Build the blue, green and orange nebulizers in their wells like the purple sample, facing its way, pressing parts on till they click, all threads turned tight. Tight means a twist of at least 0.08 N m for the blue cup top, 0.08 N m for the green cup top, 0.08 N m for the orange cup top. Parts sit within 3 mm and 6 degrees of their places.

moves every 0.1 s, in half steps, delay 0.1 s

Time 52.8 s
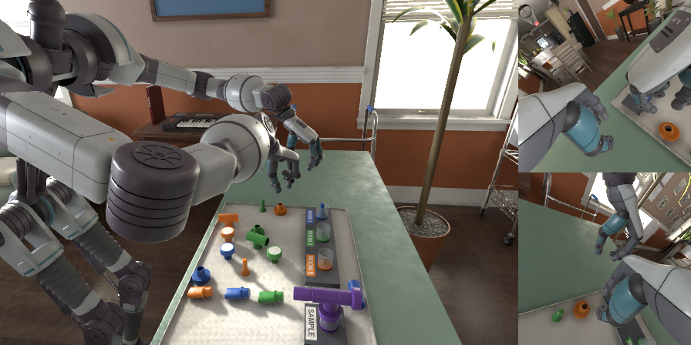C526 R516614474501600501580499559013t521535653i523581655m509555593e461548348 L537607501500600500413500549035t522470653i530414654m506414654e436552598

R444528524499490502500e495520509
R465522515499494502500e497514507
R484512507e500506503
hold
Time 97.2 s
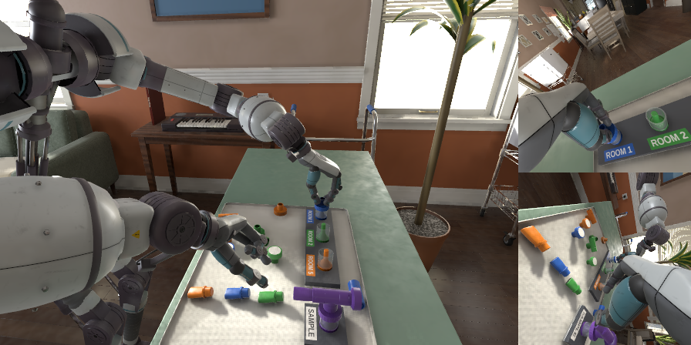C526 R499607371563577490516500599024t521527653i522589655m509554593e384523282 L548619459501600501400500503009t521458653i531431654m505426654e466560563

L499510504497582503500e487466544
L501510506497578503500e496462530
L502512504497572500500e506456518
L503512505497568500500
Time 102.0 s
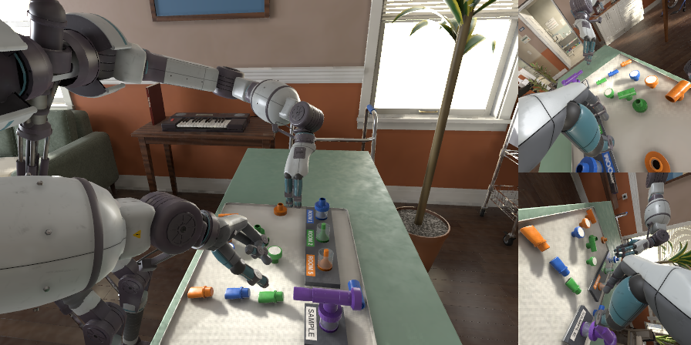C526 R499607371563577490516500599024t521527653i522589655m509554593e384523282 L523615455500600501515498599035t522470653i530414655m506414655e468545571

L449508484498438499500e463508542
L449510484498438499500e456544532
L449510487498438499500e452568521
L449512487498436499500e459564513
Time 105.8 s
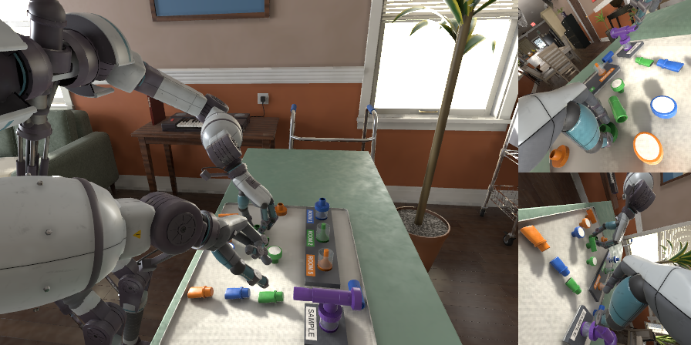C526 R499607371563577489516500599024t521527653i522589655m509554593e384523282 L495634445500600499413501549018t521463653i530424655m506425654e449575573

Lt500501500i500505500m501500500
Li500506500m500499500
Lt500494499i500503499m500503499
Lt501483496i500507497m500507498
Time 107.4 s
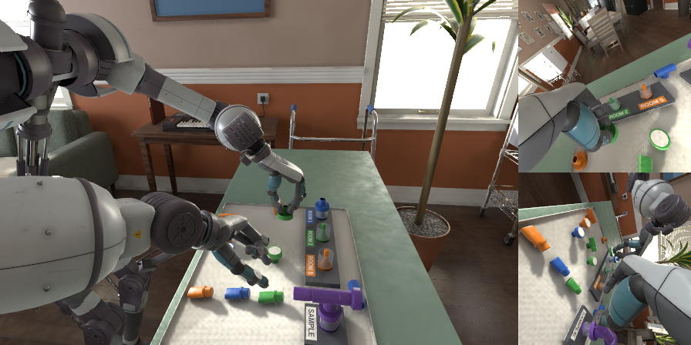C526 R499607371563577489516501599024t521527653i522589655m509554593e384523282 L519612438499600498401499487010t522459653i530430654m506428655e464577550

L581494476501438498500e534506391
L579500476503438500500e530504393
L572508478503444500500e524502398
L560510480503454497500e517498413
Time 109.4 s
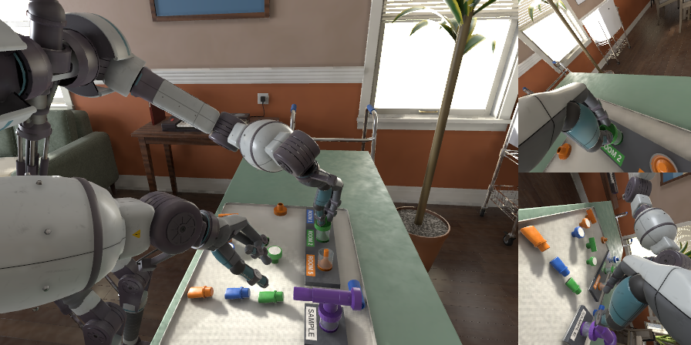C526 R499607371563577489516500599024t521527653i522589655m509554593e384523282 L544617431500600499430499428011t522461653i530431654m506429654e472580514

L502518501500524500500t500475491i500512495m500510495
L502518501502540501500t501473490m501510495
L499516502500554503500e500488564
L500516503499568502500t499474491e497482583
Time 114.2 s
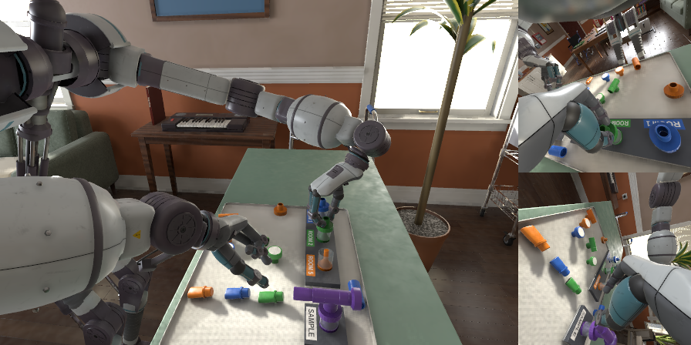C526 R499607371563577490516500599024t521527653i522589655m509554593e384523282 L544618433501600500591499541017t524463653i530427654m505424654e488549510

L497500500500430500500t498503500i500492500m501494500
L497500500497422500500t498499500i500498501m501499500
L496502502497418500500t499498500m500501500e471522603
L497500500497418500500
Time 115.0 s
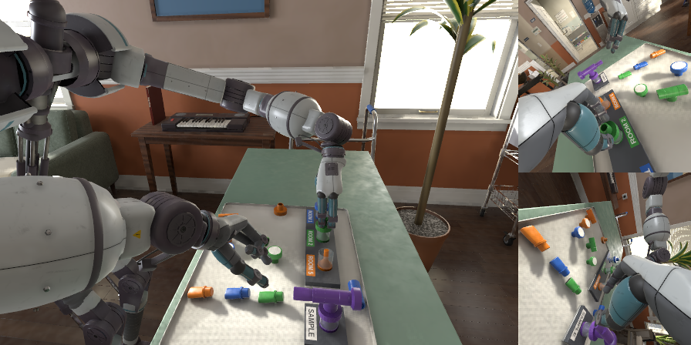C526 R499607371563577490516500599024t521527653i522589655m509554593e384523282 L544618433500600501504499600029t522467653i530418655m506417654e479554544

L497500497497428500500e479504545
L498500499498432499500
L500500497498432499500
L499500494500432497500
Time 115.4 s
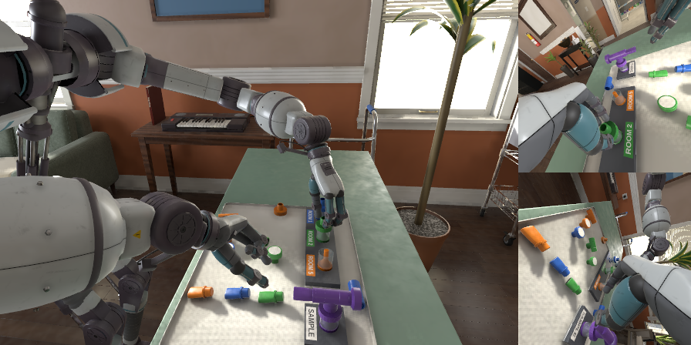C526 R499607371563577490516500599024t521527653i522589655m509554593e384523282 L543618432500600500455500589029t522467653i530418655m506417654e475553553

L498502496500430497500
L500500497500424497500
L503500497501420498500
L502500494501418498500
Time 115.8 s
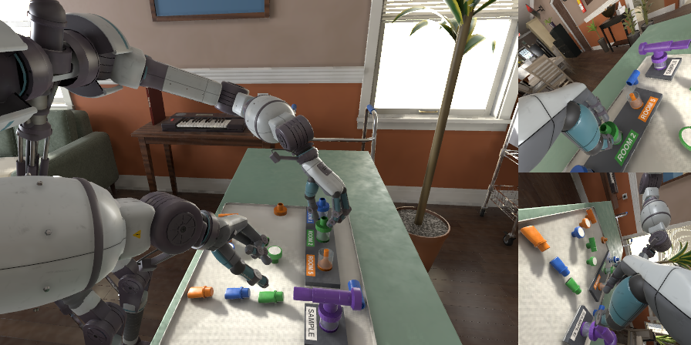C526 R499607371563577489516501599024t521527653i522589655m509554593e384523282 L543618432500600499416500554029t521467653i530418655m506417654e473558553

L501500496501416498500e507536441
L503500497501416498500
L503500497504418498500
L501502498506418499500e512528412
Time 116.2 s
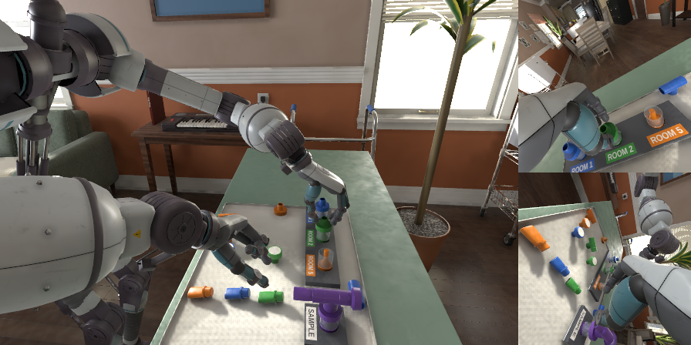C526 R499607371563577489516501599024t521527653i522589655m509554593e384523282 L544618431500600497400500498029t521467653i530418655m506417654e474566543

L503500497503418500500
L501502498503416500500
L500504500504426501500e508520411
L501500498506448499500
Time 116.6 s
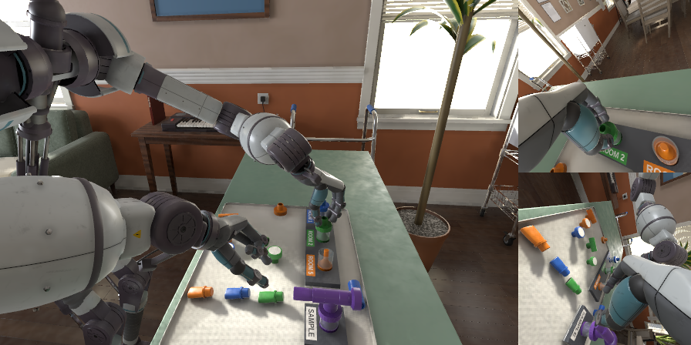C526 R499607371563577489516501599024t521527653i522589655m509554593e384523282 L544618431500600497418499443029t521467653i530418655m506417654e475573525

L501498498503470500500
L500500500503486500500
hold
hold
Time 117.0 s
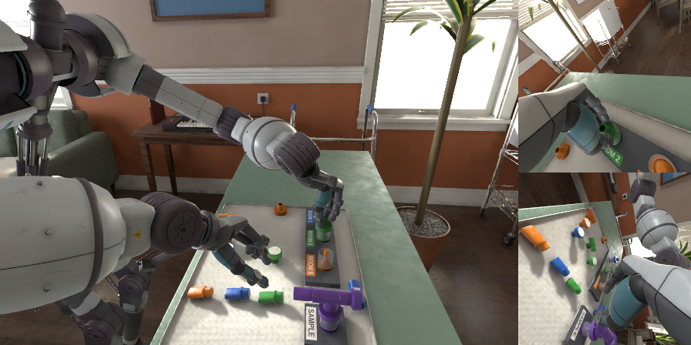C526 R499607371563577489516501599024t521527653i522589655m509554593e384523282 L545618431501600499431500428029t521467653i530418655m506417654e476574516

hold
Lt500498500i500504500m500502500
Lt500495500i500506500m500504500
Li500506500m500504500
Lt500496500i500506500m500504500
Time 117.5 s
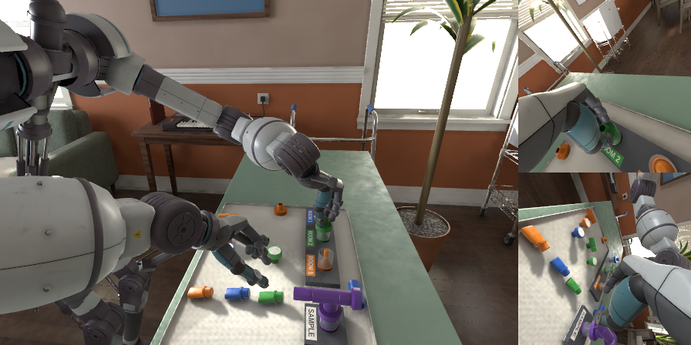C526 R499607371563577489516500599024t521527653i522589655m509554593e384523282 L545618431501600500430500428022t522464653i530422655m506420654e476574516

Lt500496500i500506500m500504500
Lt500496500i500506499m500504500
Lt500499500i500502499m500505500
Lt500498499i500503499m500501500
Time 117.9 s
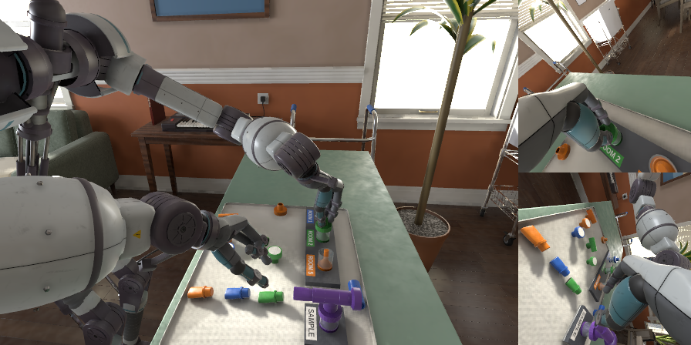C526 R499607371563577489516501599024t521527653i522589655m509554593e384523282 L545618431501600500430500428014t522461654i530428655m506424654e476574516

Lt501487496i500509497m500503498
Lt502479494i500513496m500504498
L500500500500504500500t502481494m500505498
L498500499500516500500m501506498
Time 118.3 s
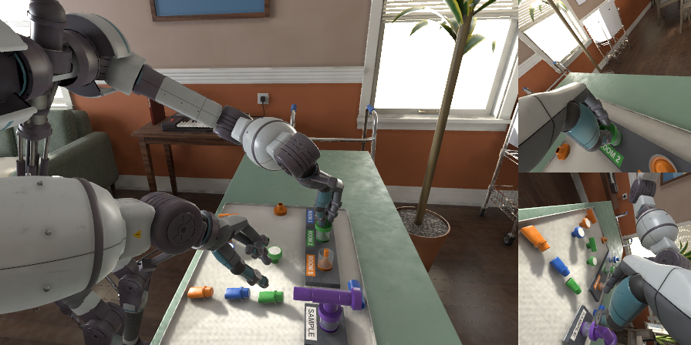C526 R499607371563577489516501599024t521527653i522589655m509554593e384523282 L545618431501600500430500428010t522458653i530430654m505425654e476574516

L497502500500528500500t502483494i499512495m501507497
L497504503500542500500
L497506500499558502500t502481494i499513495e498482566
L499506502499570502500t502478493i499514495m500508497
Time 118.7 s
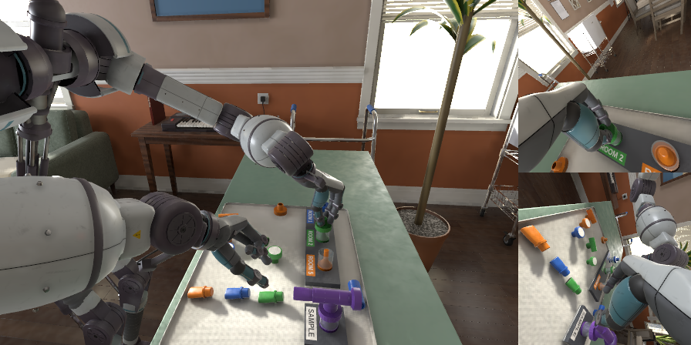C526 R499607371563577490516500599024t521527653i522589655m509554593e384523282 L544618431501600500415501447010t522458653i530430654m506425654e476573521

L497508503499578502500t503475491i499515494e492474589
L496508505499582502500i499516494m501509496e489472589
L496508505497584500500e488470585
L499508504497584500500e487470577
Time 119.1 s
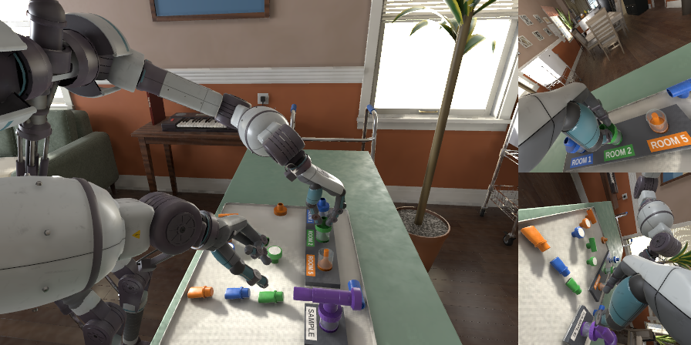C526 R499607371563577490516500599024t521527653i522589655m509554593e384523282 L544619431501600501400501500009t522458653i531431654m506425654e475567538

L499508504497582503500e490468566
L499508504497582503500e494464555
L501508506496580502500e499462543
L502508507497576500500e506454531
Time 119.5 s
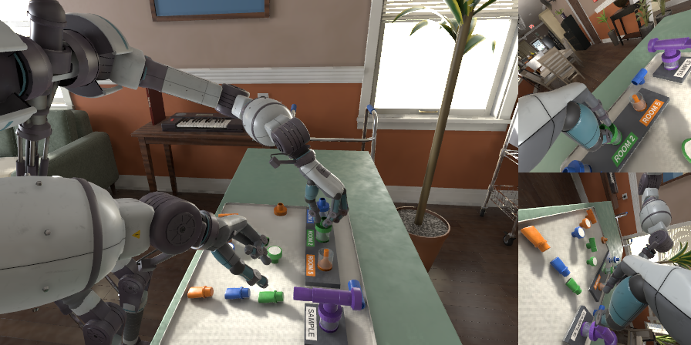C526 R499607371563577490516500599024t521527653i522589655m509554593e384523282 L543619431501600501417500556009t522458653i531431654m506425654e474560550

L502508507499572502500e511454514
L503508505499570502500e513466500
L503508505497568503500
L502510504499566504500
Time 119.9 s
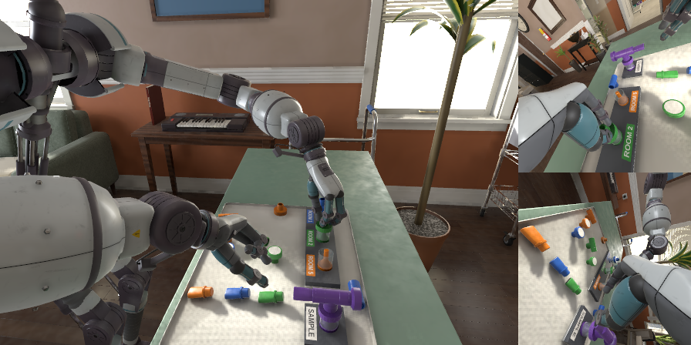C526 R499607371563577489516500599024t521527653i522589655m509554593e384523282 L543619432502600500456501590009t522458653i531431654m506425654e475551554

L503510503500568503500
L503510503502570501500
L505510504500574503500
L503510503500580503500
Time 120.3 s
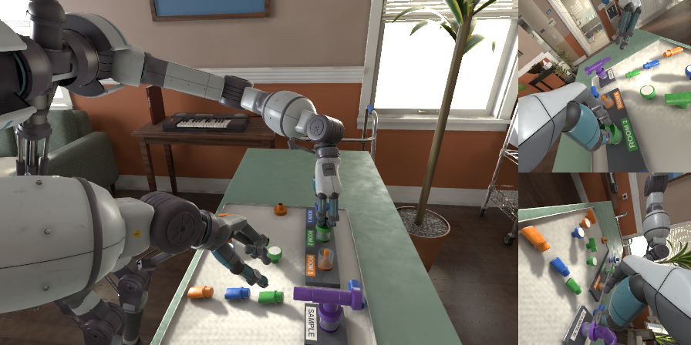C526 R499607371563577489516501599024t521527653i522589655m509554593e384523282 L543619432501600500503500600009t522458653i531431654m506425654e478552548

L503510503502582501500e531498414
L504510501502584501500e531488404
L504510501502584501500e530486396
L503510500503584503500e527484391
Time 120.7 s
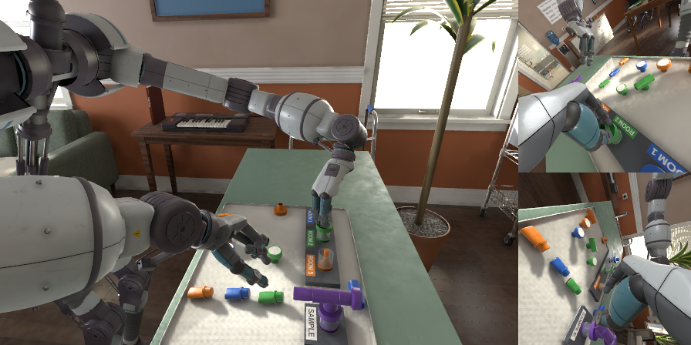C526 R499607371563577489516501599024t521527653i522589655m509554593e384523282 L544619433501600498558501581009t522458653i531431654m506425654e483552533

L503510500504582501500e525474389
L504510498504578501500e520470396
L504508498503558500500e513476420
L501510498504534501500
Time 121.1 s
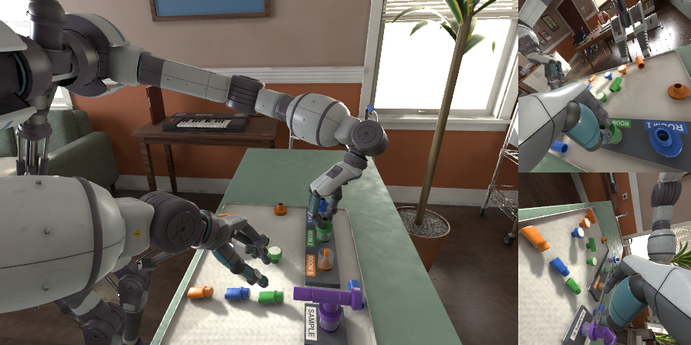C526 R499607371563577489516501599024t521527653i522589655m509554593e384523282 L544619433500600498593500537009t522458653i531431654m506425654e488547512

L503508500503516500500
hold
hold
hold
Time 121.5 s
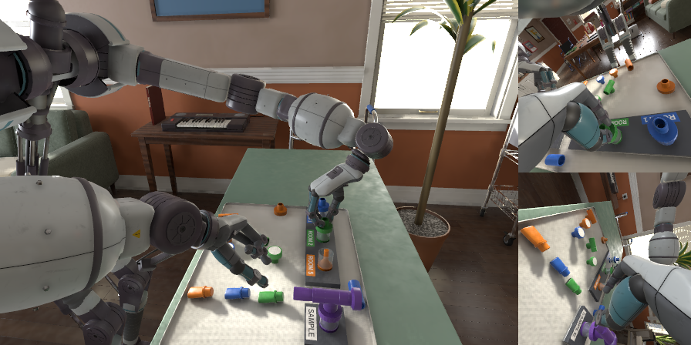C526 R499607371563577489516501599024t521527653i522589655m509554593e384523282 L544619433500600499596500527009t522458653i531431654m506425654e489545506

L500506500t502483494i499511496m500507497
L500504500t501495499i500503499m500502499
L500502500t500501500i500499500m500499500
L500500500
L500500500500490500500i500499500m500499500
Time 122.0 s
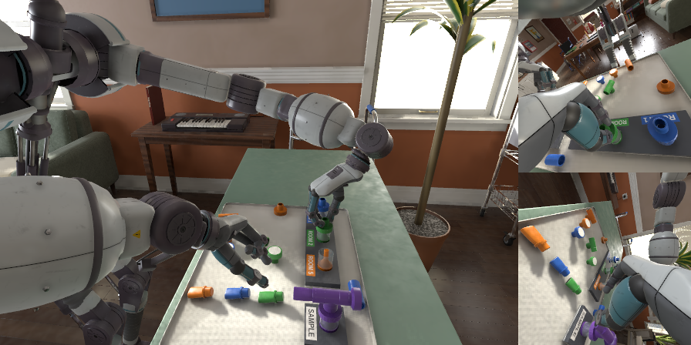C526 R499607371563577489516501599024t521527653i522589655m509554593e384523282 L544619433501600500596500527012t522460653i531430655m506424654e489545506

L498500499500476500500t500500499i500499500m500499500
L497500500500460500500t500503500i500497500m500497500
L497500500500446500500t500508500i499489500m500492500
L499500502500432500500i499487500m500492500e486514584
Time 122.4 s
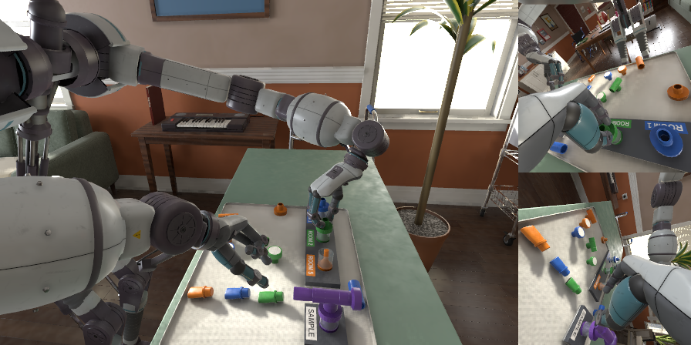C526 R499607371563577490516500599024t521527653i522589655m509554593e384523282 L544619433501600500588499547017t522461653i531427654m506421654e489546511

L497502500499424502500t500504500i499491500m500496500
L497500500497418500500i500497500m500501500e476512602
L497500500497418500500
L497498500498418499500i500501500
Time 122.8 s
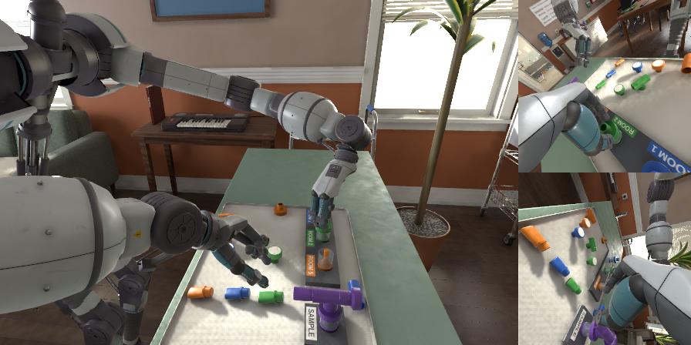C526 R499607371563577490516500599024t521527653i522589655m509554593e384523282 L544619433500600501551499586030t522467653i530417654m506416654e485549529

L497500497498418499500e472498588
L498500499497422497500
L498500499496426499500
L498498496496430499500
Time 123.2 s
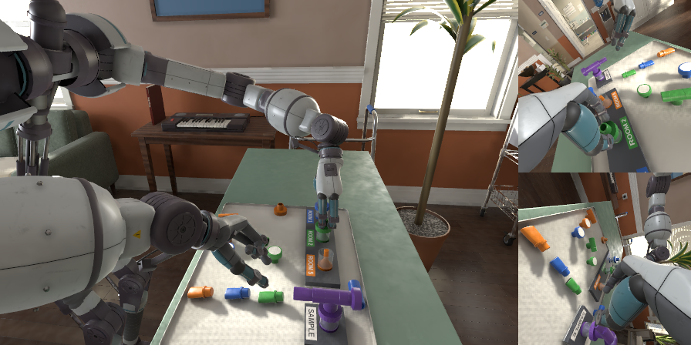C526 R499607371563577490516500599024t521527653i522589655m509554593e384523282 L543619433500600501497499600029t522467653i530417654m506417654e480549546

L498500496498434499500
L500500497498436499500
L500500497498436499500e489510517
L500500497500434497500
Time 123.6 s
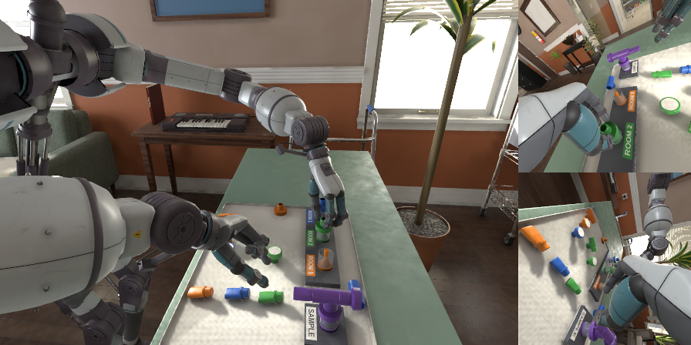C526 R499607371563577490516500599024t521527653i522589655m509554593e384523282 L543619432499600500451500587029t522467653i530417654m506417654e477546554

L500502497501430498500
L503500497501424498500
L501502498501418498500
L503500497501416498500e505536455
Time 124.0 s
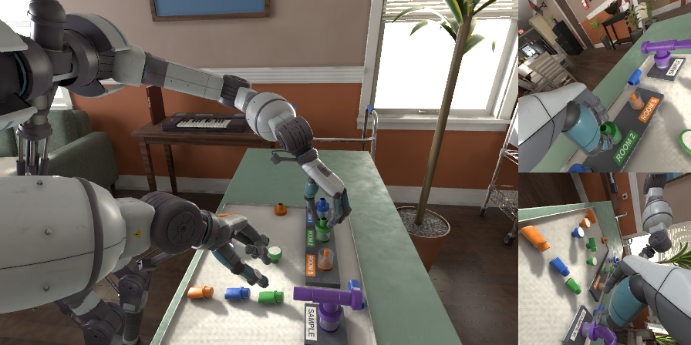C526 R499607371563577489516501599024t521527653i522589655m509554593e384523282 L543619432499600499414500551029t522467653i530417654m506417654e476552553

L501500496501418498500
L503500497504418498500
L503502497504416498500e513530420
L504502498504416498500
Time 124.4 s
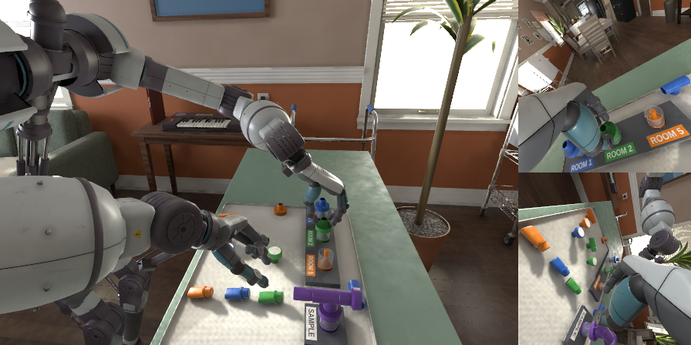C526 R499607371563577489516501599024t521527653i522589655m509554593e384523282 L544618431500600498400500495029t522467653i530417654m506417654e477560543

L504502498503418500500
L501502498504418501500e510526408
L500500500504432501500
L498500499504454501500
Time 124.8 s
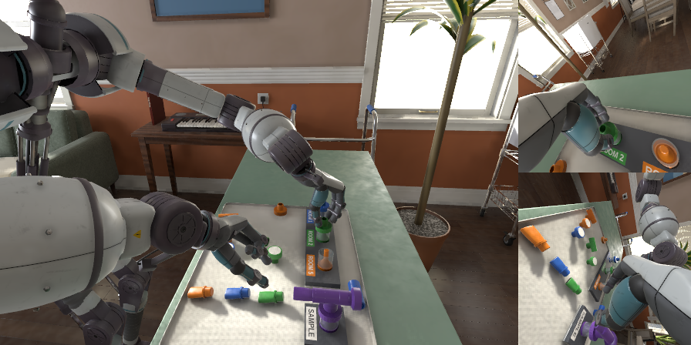C526 R499607371563577489516501599024t521527653i522589655m509554593e384523282 L545619431500600498420499441029t522467653i530417654m506417654e479566526

L500500500503474500500
hold
hold
hold
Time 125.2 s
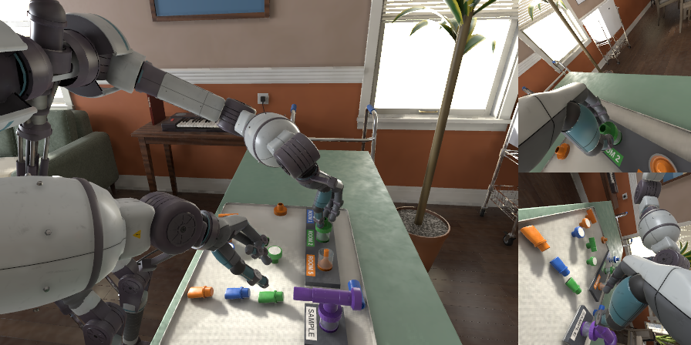C526 R499607371563577489516501599024t521527653i522589655m509554593e384523282 L545619431500600499430500428029t522467653i530417654m506417654e479568518

Lt500502500
Lt500498500i500503500m500503500
Lt500497500i500504500m500504500
Li500505500m500504500
Lt499497500i500505500m500504500
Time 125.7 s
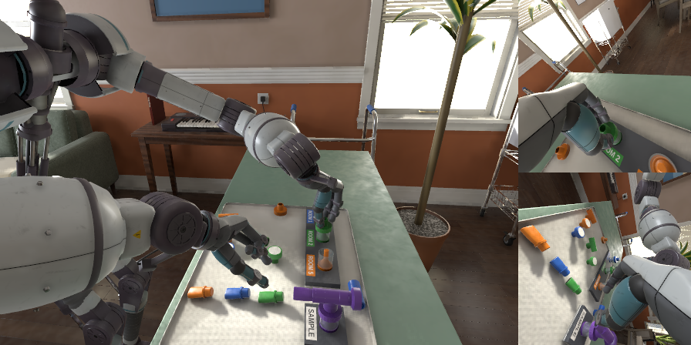C526 R499607371563577489516500599024t521527653i522589655m509554593e384523282 L545619431500600499430500428025t522465653i530420655m506420654e479568518

Li500505500m500504500
Lt500497500i500505500m500505500
Lt500497501i500505500m500505500
Li500505500m500505500
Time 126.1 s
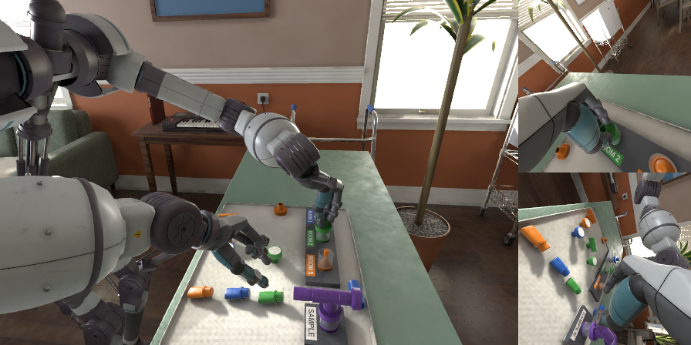C526 R499607371563577489516501599024t521527653i522589655m509554593e384523282 L545619431500600499430500428016t521463653i530426655m506425654e479568518

Lt500501500i500501500m500501500
L500502500t501490497i499506498m500502499
Lt502479493i499511495m500505497
Lt503473490i499516493m501508496
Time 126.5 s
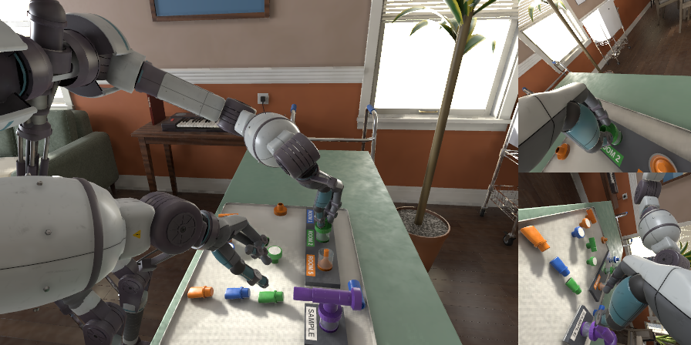C526 R499607371563577489516501599024t521527653i522589655m509554593e384523282 L545619431500600499430500428013t521461653i530429655m506427654e479568518

L500500500500506500500t502479493i500513495m501507497
L498500499500518500500t501484495i500511496
L497502500500534500500
L499504502500548500500e501480552
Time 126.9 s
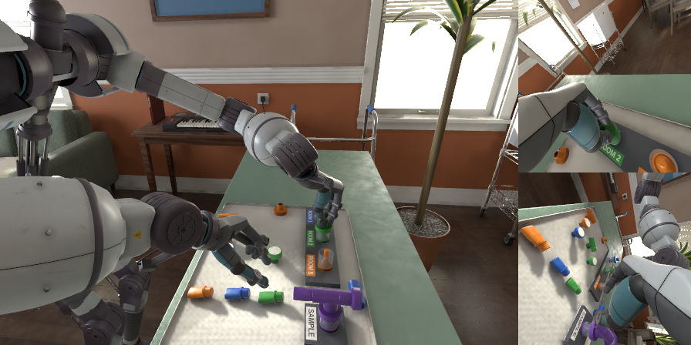C526 R499607371563577490516500599024t521527653i522589655m509554593e384523282 L544619431500600500424500435011t522459652i530430654m506427654e479567519

L499506502500562500500t501482495i499512496
L497508500500574500500t501480493i499513495m500508496
L496508502499580502500t502477492i499515494m500509496e488474585
L496508505499582502500t502476492m500510496e488470585
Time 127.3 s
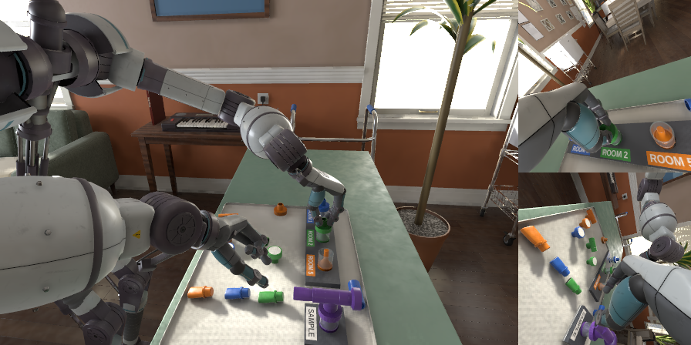C526 R499607371563577490516500599024t521527653i522589655m509554593e384523282 L544619431501600501403501476010t522459652i530430654m506427654e479563532

L498508506496582502500i499515494e487470580
L497508503496582502500e486472571
L499508504499582502500e488468560
L498510506499582502500e492464548
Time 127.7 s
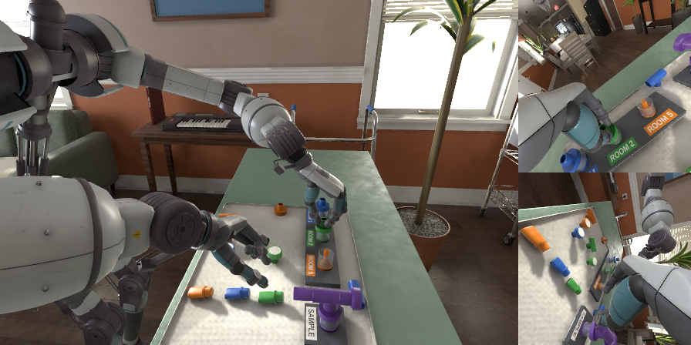C526 R499607371563577490516500599024t521527653i522589655m509554593e384523282 L543619431501600501406501534009t522458652i531431654m505427654e477556547

L501510506497578503500e497464536
L501512506497572503500e507456523
L502512507497568503500e511458509
L502512507497564503500e508472499
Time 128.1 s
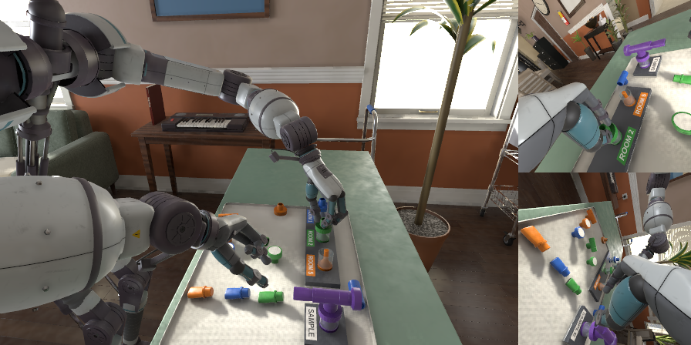C526 R499607371563577489516501599024t521527653i522589655m509554593e384523282 L543619431501600501437500578009t522458652i531431654m505427654e477548554

L503514505497560503500
L503514505500560503500
L503514505500564503500
L502516504500566503500
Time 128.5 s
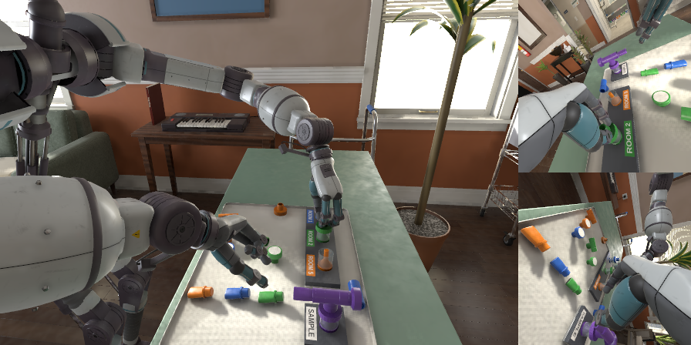C526 R499607371563577489516501599024t521527653i522589655m509554593e384523282 L543619432501600500477500597009t522458652i531431654m505427654e479544552

L503516505500566503500
L502516504500564503500
L503516503500562503500e519510441
L503516503502560501500
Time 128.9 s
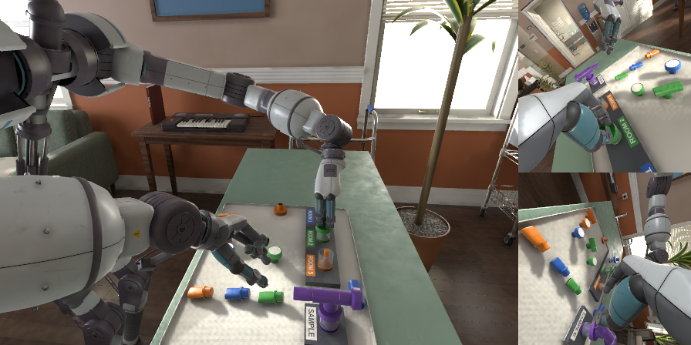C526 R499607371563577489516501599024t521527653i522589655m509554593e384523282 L543620432501600499523501597009t522458652i531431654m505427654e481549543

L503514503503558503500
L503516503503558503500t499477492
L504516501503558503500
L504514501503560500500e517490419
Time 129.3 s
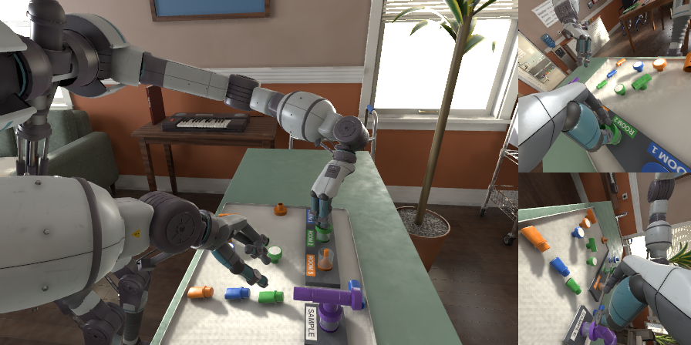C526 R499607371563577489516501599024t521527653i522589655m509554593e384523282 L543620433501600499560500580009t524458652i531430654m505428654e485549531

L504514501503560500500e516486417
L503514500503560503500e514486416
L501516498503558503500e514484416
L503514500504556501500t496478492i498516494m502509496e509482422
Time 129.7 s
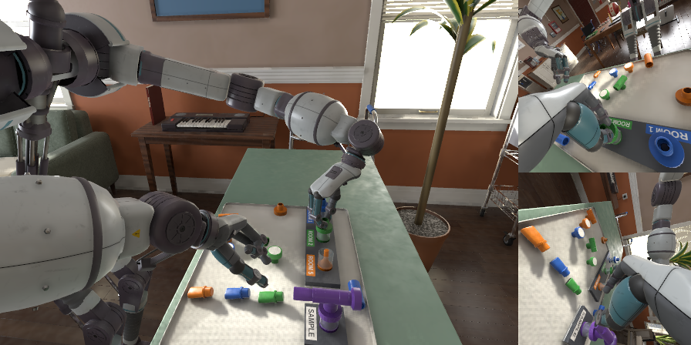C526 R499607371563577489516501599024t521527653i522589655m509554593e384523282 L544620433501600499588500548008t525458652i531430654m505429654e488546516

L503514500503538500500t498478492m502507497e506492445
Le501500473
L502514501502504501500
Li499518492
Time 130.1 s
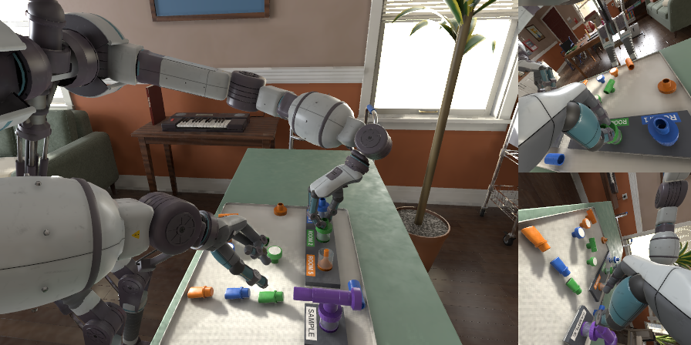C526 R499607371563577489516500599024t521527653i522589655m509554593e384523282 L544620433501600499596499528008t528457652i530429655m505429654e490543506

hold
Lt496483494i500515494m501505498
L500510500t498493498i500506498m500502499
L500508500t500501500i500500501m500499500
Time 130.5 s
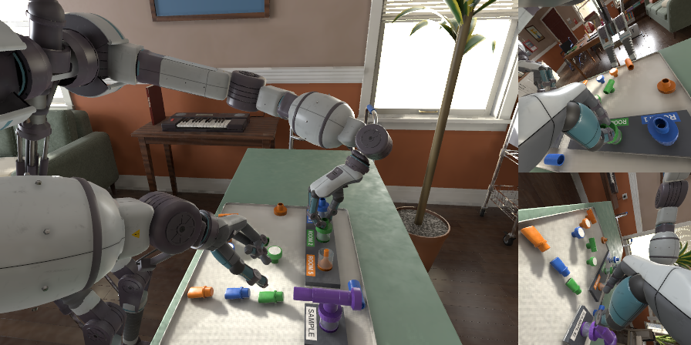C526 R499607371563577489516500599024t521527653i522589655m509554593e384523282 L544620433501600499596500528008t528457652i530429654m505429654e490543506

L502504501i499499500
L502502501m500499500
L500500500t499501500i500499500m500499500
Lt499503500i500498500m500498500
L500496500t497508501i500492500m501492500
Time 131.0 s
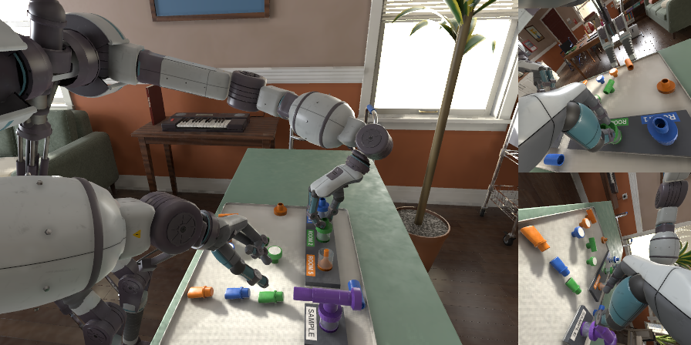C526 R499607371563577489516501599024t521527653i522589655m509554593e384523282 L544620433500600500596500528012t529459652i530426655m505427654e490543506

L499488502t495513501i500486499m501486500
L497474507500494500500t495510500i500489499m501489500
L491466514500484500500t496504500i500495500
L484474526500470500500m500500501
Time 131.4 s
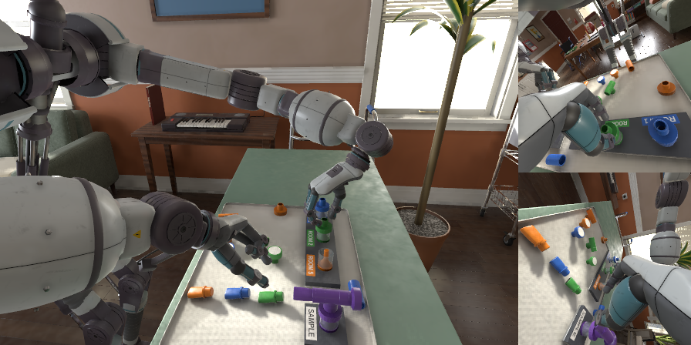C526 R499607371563577490516500599024t521527653i522589655m509554593e384523282 L544617434501600500596499529035t524470653i530414654m506415654e490542508

L478488536499458502500i500501500e488504604
L474502548499448502500t499499500i500501500e477510623
L470506553497440500500e467512633
L467508556497436500500e457510635
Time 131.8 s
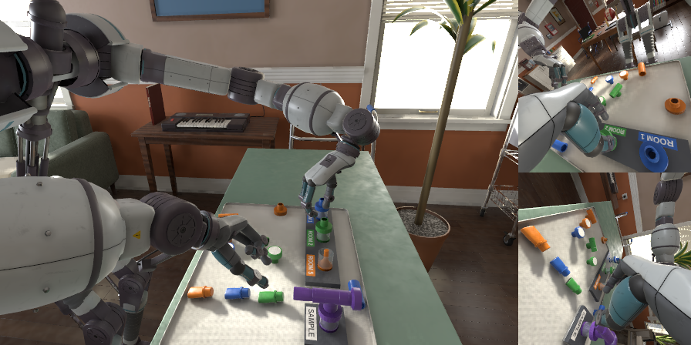C526 R499607371563577490516500599024t521527653i522589655m509554593e384523282 L540614440501600501584499554036t522470653i530414654m506414655e488542528

L465510556499436502500
L465514556499436502500
L466510555497436500500
L466510555497436500500e439492613
